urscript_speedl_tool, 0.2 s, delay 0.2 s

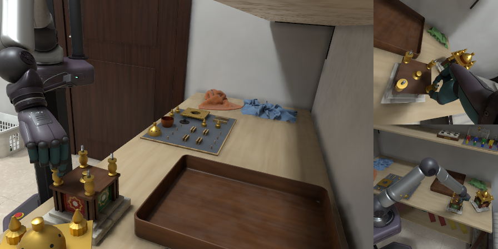R -260 327 508, 0 100 0, 73 0 -68, 8, tips 16 30 124, 16 61 126, 6 45 63, -10 43 56, -22 42 51. Camera 472, 3 37 93, 100 -8 0

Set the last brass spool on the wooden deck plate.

speedl(in_tool([0.000, 0.000, 0.000, 0.00, 0.00, 0.00]), a=5)
rq_move(202)
set_thumb([-0.002, -0.014, 0.000])
set_index([-0.002, 0.027, 0.000])
set_middle([0.000, -0.008, 0.015])
set_ring([0.001, -0.012, 0.021])
set_little([-0.003, -0.005, 0.015])
